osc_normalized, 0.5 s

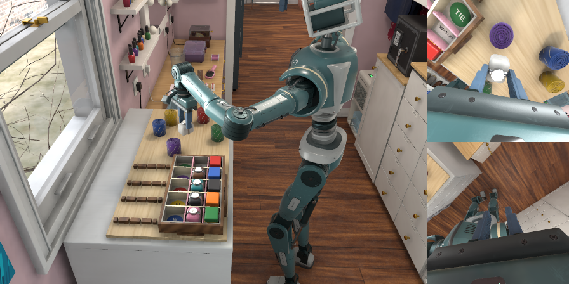R 289 -250 426, 1 0 -100, -1 -100 0, 30. L 426 396 130, 1 -1 -100, 89 -46 1, 39. Base. Camera -217 1388 843, 39 -73 -56, -89 -47 0

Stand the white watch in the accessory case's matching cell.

[0.000, 0.000, 0.000, 0.000, 0.000, 0.000, 0.45, -0.288, 0.230, 0.015, 0.009, 0.008, 0.543, 0.37, 0.000, 0.000, 0.000]
